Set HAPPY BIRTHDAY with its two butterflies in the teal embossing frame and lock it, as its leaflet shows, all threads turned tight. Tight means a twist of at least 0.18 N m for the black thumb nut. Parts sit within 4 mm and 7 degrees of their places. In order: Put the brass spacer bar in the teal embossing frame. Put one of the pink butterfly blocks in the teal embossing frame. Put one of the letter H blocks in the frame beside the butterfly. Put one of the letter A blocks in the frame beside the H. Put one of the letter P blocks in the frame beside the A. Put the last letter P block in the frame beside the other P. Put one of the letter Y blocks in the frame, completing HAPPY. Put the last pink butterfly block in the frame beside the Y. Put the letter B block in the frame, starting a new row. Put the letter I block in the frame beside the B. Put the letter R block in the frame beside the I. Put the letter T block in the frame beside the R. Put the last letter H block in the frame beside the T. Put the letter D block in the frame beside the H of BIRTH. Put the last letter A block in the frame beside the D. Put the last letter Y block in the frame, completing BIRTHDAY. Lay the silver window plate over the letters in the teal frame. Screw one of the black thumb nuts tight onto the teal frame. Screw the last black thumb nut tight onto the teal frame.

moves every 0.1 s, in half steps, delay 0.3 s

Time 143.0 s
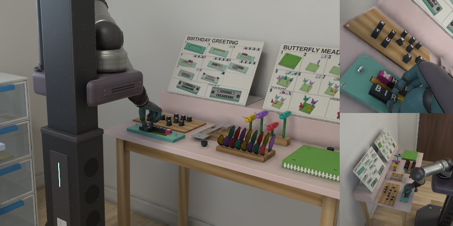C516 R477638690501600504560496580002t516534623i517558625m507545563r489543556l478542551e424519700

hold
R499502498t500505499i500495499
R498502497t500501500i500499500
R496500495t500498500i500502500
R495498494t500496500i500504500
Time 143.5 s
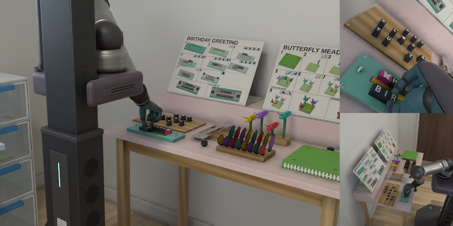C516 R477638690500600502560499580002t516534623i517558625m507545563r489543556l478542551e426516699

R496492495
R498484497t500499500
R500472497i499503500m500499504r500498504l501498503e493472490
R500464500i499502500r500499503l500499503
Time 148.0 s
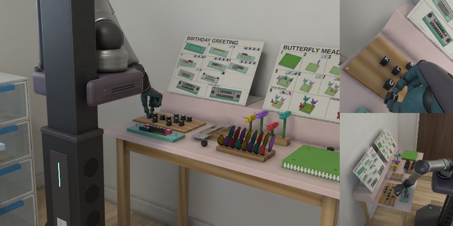C516 R478630715504600505554494584002t515535624i516559625m507545564r490542557l478541552e422503694

R509504401506508495500e494566519
R507502422505506496500
R505502449503504498500
hold
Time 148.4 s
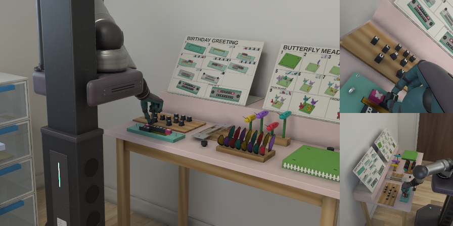C516 R480631695507599510559488580002t515535624i516559625m507545563r490542556l478541551e420512697

R502500489
hold
hold
hold
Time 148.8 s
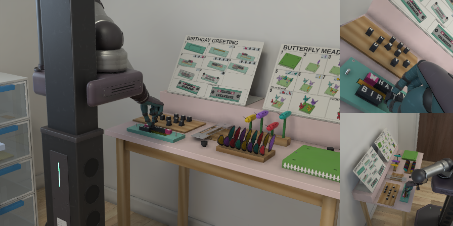C516 R480631687509599512561486578002t515535624i516559625m507545563r490542556l478541551e420520699

R500510497
R502522496
R502528496
R500524497
R500518497
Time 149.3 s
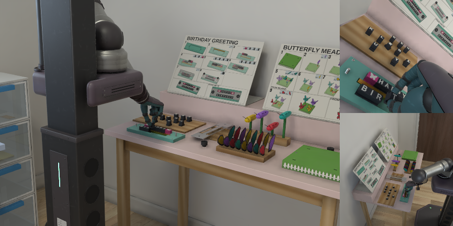C516 R481632687509599511561486578002t515535624i516559625m507545563r490542556l478541551e420520699

R500512497
R499508496
R498504497500500503500
R498506497495500506500t502512497r499501499
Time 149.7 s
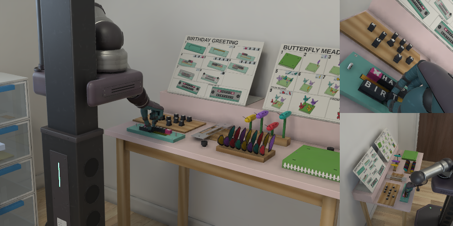C516 R481636687509599511561486578002t515535624i516559625m507545563r490542556l478541551e421525700

R500506500490500510500
R502508506486500511500
R502506506484500512500
R502504503
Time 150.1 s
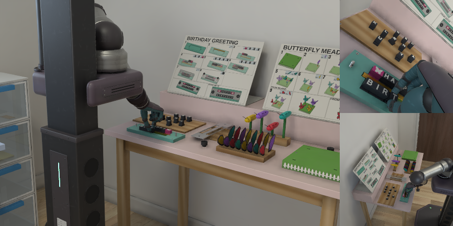C516 R480637687507599510561488578002t515535624i516559625m507545563r490543556l478541551e422526700

hold
hold
hold
Rt502509497i501491497
